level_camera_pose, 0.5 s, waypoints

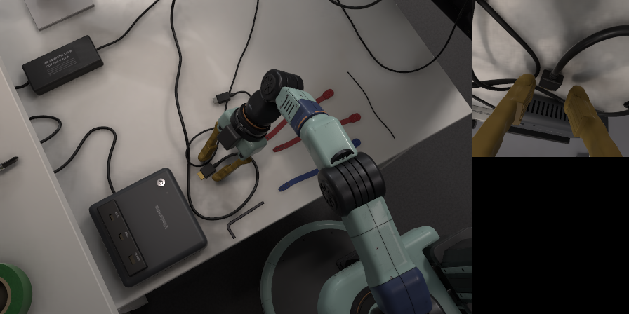R -32 862 215, -51 78 -37, 59 0 -81, 31. Camera 895, 1 97 26, 100 -1 0
R492716304449578463559500419031

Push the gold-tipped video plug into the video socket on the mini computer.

R490719303449578464558501418000
